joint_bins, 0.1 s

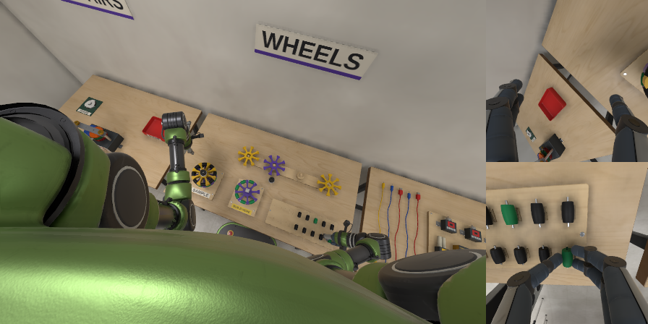R joints 59 -8 77 24 -106 32, 233 -382 37, 0 7 -100, -5 -100 -7, 12, tips 0 -14 146, 12 15 146, -12 14 147. L joints 24 0 101 0 -106 0, 489 403 217, 51 23 -83, -75 -34 -56, 126, tips 0 75 145, 12 -74 147, -12 -74 147. Torso joints 831. Base. Camera 90 16 1033, 39 11 -91, 27 -96 0

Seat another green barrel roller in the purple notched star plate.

110 122 136 132 128 140 0 128 128 128 128 128 128 128 128 128 128 128 128 128 128 128 255 128 128 128 128 128 128 128 128 128 128 128 128 128
